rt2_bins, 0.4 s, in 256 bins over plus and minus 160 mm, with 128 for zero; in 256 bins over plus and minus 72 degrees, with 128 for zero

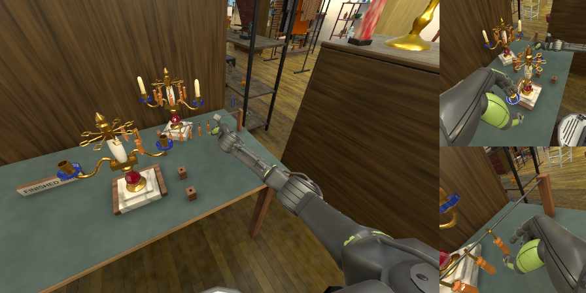R 762 -155 74, 69 53 -49, 61 -80 0, 12, tips 15 28 124, 15 66 125, 7 43 74, -10 40 66, -22 39 59. L 443 378 371, -25 -43 -87, -87 50 0, 36, tips 15 -21 124, 24 -72 125, 6 -73 125, -10 -40 66, -21 -39 60. Base. Head -15 42. Camera 104 -20 572, 72 -19 -67, -26 -97 0

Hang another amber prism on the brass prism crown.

0 138 135 123 128 128 128 255 129 133 127 129 123 127 128 128 127 128 128 127 128 128 128 128 128 128 128 128 128 158 128 128 128 128 128 128 128 128 128 128 128 128 128 128 128 128 128 128 128 128
